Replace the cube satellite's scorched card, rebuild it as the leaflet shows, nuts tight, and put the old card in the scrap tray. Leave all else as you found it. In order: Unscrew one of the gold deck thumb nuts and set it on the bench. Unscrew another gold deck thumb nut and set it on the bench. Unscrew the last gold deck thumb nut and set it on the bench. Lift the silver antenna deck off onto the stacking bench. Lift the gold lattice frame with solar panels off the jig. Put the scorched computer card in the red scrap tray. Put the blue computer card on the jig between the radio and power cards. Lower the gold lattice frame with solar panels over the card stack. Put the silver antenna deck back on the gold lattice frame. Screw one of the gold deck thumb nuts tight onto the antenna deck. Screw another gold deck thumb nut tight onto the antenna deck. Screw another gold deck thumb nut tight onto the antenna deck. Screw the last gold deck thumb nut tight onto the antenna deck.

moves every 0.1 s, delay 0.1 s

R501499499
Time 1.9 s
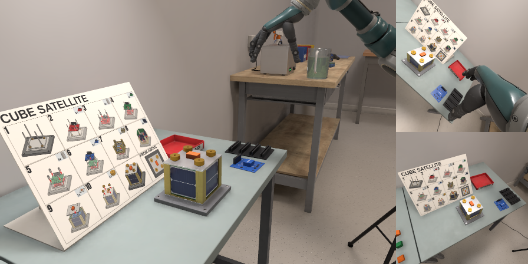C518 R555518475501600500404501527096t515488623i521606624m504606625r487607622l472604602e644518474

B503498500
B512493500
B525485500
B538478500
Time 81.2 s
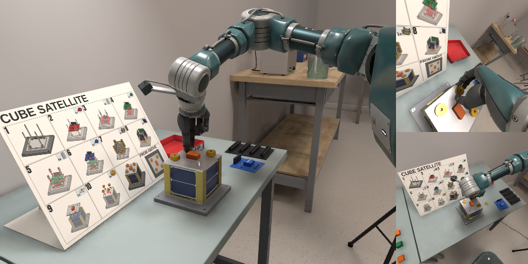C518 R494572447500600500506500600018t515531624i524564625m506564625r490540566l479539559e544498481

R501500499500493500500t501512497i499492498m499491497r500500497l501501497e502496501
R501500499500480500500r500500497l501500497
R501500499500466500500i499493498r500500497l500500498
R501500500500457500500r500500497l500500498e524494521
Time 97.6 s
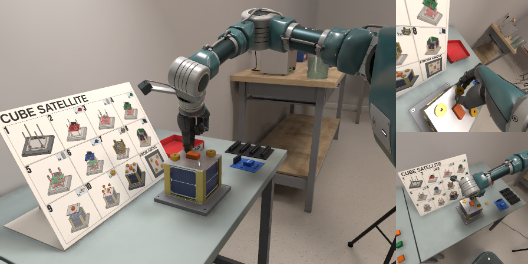C518 R494571447500600500506500600019t515530624i524563626m506564626r490540566l479539559e544498481

Rr500500497l501500497
R501500499500499500500t501508498i499495499m500494499r500500497
R501500499500488500500r500500497l501501498
R501500499500474500500m500495498r500500497l500500498
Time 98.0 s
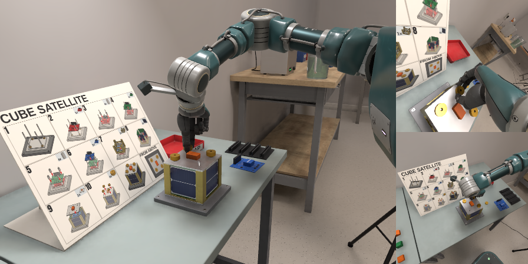C518 R494571446500600500505500600017t515531624i524563625m506564625r490540563l479539556e544498481

R501500500500461500500t500510498i499494499m500494498r500500497l500500498e520492518
R501500500500454500500t499509498i500495499m500495498r500500497l500500498
R501500500500451501500t499511497l500501498
R501501500500450501500t500513496i499494498m500494498r500501498l500501498e539500529
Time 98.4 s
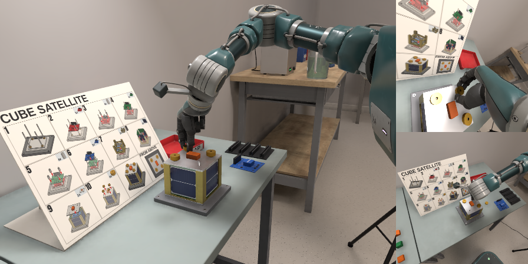C518 R494571447501600500459500591017t516531624i524562625m506563625r491540559l479540554e551496487

R501500500500450501500t500514496
R501500500500450500500l500501499
R501500500500450500500r499501499e543506524
R501501501500450501500l500501499
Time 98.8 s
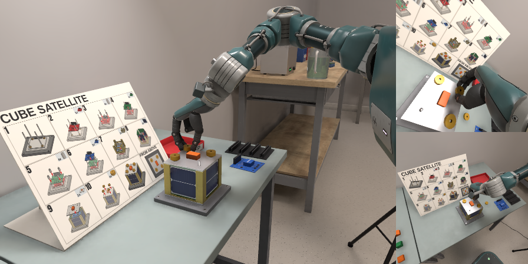C518 R495571447501600500410501543016t516531624i524562625m506563625r491541557l479541552e567497498

R501500501500454501500
R501500501500459501500t499512496r500502499e521499507
R500501501500463500500
R499500501499466500500
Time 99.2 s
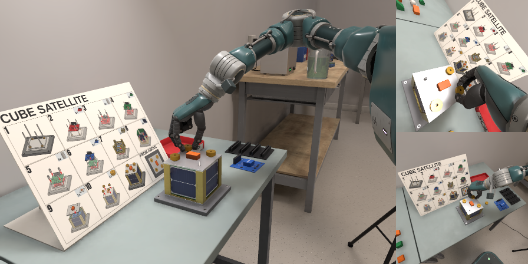C518 R495572447500600501402500480016t516532624i524563625m506563626r490542556l478542551e579497503

R499500501499467500500e504517505
R499500501500467500500e501529506
R500500501500465500500
R500500501500472500500t499508498i499495499m500496498
